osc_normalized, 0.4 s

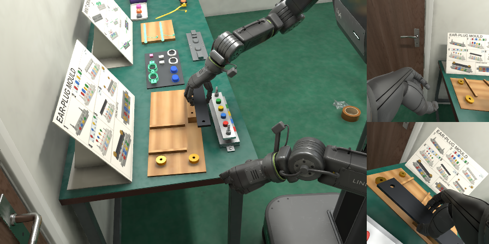R 483 -128 100, 0 6 -100, 99 13 1, 34, tips 13 16 104, 17 63 105, 3 62 105, -11 62 102, -23 58 92. L 421 222 152, 29 -62 -73, -91 -42 0, 18, tips 12 -18 104, 13 -61 106, 5 -36 62, -9 -33 55, -18 -33 50. Base. Camera 494 777 812, 4 -75 -66, -100 1 -7

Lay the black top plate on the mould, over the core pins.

[-0.172, 0.001, -0.034, -0.009, -0.007, 0.022, 0.52, 0.000, 0.000, 0.000, 0.000, 0.000, 0.000, 0.000, 0.000, 0.000, 0.000, 0.000, 0.000, 0.000, 0.000, 0.000, 0.000, 0.000, 0.000, 0.000, 0.000, 0.000, 0.54, 0.000, 0.000, 0.000, 0.000, 0.000, 0.000, 0.000, 0.000, 0.000, 0.000, 0.000, 0.000, 0.000, 0.000, 0.000, 0.000, 0.000, 0.000]
